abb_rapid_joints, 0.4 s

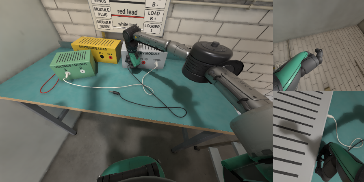R joints 97 14 -88 50 -102 84 -21, 695 -92 41, 45 44 -77, -33 -72 -61, 2, tips 14 35 105, 18 59 108, 6 45 62, -10 43 56, -22 42 51. L joints 113 22 -10 117 30 -96 133, 327 165 747, 50 -70 51, -80 -60 -3, 0, tips 53 -87 73, 17 -80 125, 4 -87 125, -13 -88 121, -28 -92 108. Torso joints 205. Base. Head -12 40. Camera 154 -17 399, 63 -16 -76, -20 -98 4
T_ROB_R: MoveAbsJ [97.3,14.2,-88.4,50.2,-101.7,84.5,-20.8], vmax, fine, tool0;
T_ROB_R: g_MoveTo 1.8;
T_ROB_R: Set_thumb [14.0,35.1,104.9];
T_ROB_R: Set_index [18.2,58.8,108.0];
T_ROB_R: Set_middle [6.4,45.1,62.4];
T_ROB_R: Set_ring [-10.4,43.3,56.0];
T_ROB_R: Set_little [-22.0,41.9,50.8];
T_ROB_L: MoveAbsJ [113.3,21.7,-9.5,117.3,30.0,-96.5,133.4], vmax, fine, tool0;
T_ROB_L: g_MoveTo 0.0;
T_ROB_L: Set_thumb [52.8,-87.4,73.1];
T_ROB_L: Set_index [16.9,-80.1,125.4];
T_ROB_L: Set_middle [3.6,-86.7,125.2];
T_ROB_L: Set_ring [-12.7,-87.9,121.1];
T_ROB_L: Set_little [-27.7,-91.7,108.3];
Set_torso [204.8];
Set_base [0.0,0.0,0.0];
Set_head [-11.9,39.7];

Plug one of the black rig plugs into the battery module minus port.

T_ROB_R: MoveAbsJ [97.4,18.5,-89.1,58.6,-103.7,82.7,-19.7], vmax, fine, tool0;
T_ROB_R: g_MoveTo 0.0;
T_ROB_R: Set_thumb [20.5,50.5,97.2];
T_ROB_R: Set_index [22.1,40.5,97.0];
T_ROB_R: Set_middle [6.5,45.1,62.3];
T_ROB_R: Set_ring [-9.9,42.9,55.7];
T_ROB_R: Set_little [-22.2,41.6,51.0];
T_ROB_L: MoveAbsJ [113.4,21.7,-9.5,117.4,30.0,-96.6,133.4], vmax, fine, tool0;
T_ROB_L: Set_thumb [51.8,-87.4,73.1];
T_ROB_L: Set_index [16.9,-79.9,125.4];
T_ROB_L: Set_ring [-13.3,-88.2,121.1];
T_ROB_L: Set_little [-28.0,-93.1,107.7];
Set_base [0.8,0.0,0.0];
